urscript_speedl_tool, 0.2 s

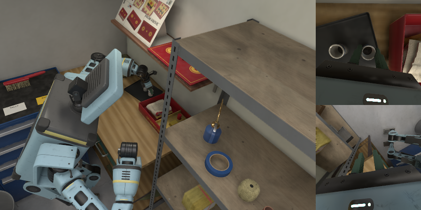R -53 1031 583, 0 100 -1, -99 0 -17, 26. L 44 1126 1353, 36 93 12, 34 -1 -94, 36. Base. Camera 1182, 6 68 73, 100 -9 0

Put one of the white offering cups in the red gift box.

speedl(in_tool([0.000, 0.000, 0.000, 0.00, 0.00, 0.00]), a=5) # right
rq_move(195) # right
speedl(in_tool([0.067, 0.015, -0.168, 0.00, 0.00, 0.00]), a=5) # left
rq_move(180) # left
set_base([0.000, 0.000, 0.00])
